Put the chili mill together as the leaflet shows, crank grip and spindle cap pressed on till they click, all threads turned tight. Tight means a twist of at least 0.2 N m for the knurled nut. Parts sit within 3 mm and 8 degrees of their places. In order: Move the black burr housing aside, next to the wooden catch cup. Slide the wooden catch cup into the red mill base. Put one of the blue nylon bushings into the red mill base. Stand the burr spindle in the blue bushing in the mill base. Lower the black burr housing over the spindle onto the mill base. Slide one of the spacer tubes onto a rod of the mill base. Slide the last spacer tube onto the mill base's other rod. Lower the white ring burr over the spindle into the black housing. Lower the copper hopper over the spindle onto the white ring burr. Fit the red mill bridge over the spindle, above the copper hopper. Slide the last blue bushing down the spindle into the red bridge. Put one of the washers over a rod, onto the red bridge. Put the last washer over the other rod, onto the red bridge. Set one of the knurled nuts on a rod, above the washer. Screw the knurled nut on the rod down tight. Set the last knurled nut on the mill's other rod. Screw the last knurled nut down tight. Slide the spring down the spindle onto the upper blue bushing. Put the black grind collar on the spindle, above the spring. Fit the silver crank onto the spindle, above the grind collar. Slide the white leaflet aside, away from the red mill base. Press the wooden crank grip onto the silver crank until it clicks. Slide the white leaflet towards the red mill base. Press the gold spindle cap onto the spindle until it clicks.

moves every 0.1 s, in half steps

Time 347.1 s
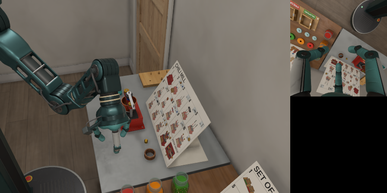C542 R485674386500600500474500596060t500461652i533519653m467519653e439664423

B522499436
B519499445
B516499455
B511499468
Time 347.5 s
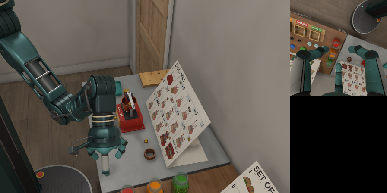C542 R481674368500600500491500600060t500461652i533519653m467519653e442664412

B506500483
R500498504 B504500498
B507500512
B514500525
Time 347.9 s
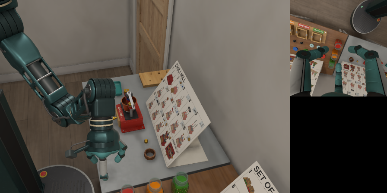C542 R482674366500600500492500600060t500461652i533519653m467519653e445664411

R505502502 B522501538
B530501550
R512504504 B536502559
B541502566
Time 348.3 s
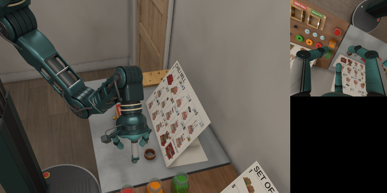C542 R505674384500600500479500598060t500461652i533519653m467519653e461664424

B544503572
R497498503 B547503576
B548503578
B547503577
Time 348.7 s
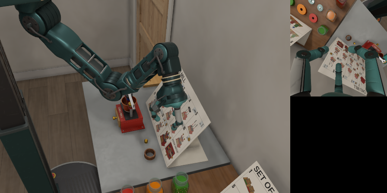C542 R535674419500600500458500591060t500461652i533519653m467519653e484664448

B545503575
B542503569
B537503561
B532502551
